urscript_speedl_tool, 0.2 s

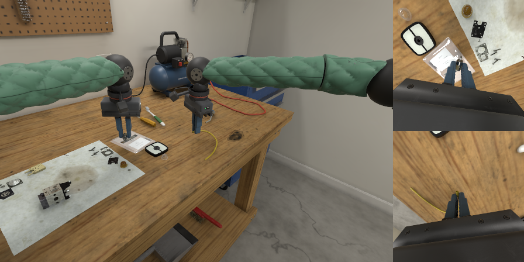R 22 385 683, 0 100 0, -53 0 85, 5. L -214 380 619, 0 100 0, -99 0 -13, 14. Camera 430, 3 50 87, 100 -6 0

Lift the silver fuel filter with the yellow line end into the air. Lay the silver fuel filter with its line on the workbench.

speedl(in_tool([0.003, 0.001, -0.049, 0.00, 0.00, 0.00]), a=5) # right
rq_move(255) # right
speedl(in_tool([-0.001, 0.001, -0.049, 0.00, 0.00, 0.00]), a=5) # left
rq_move(230) # left
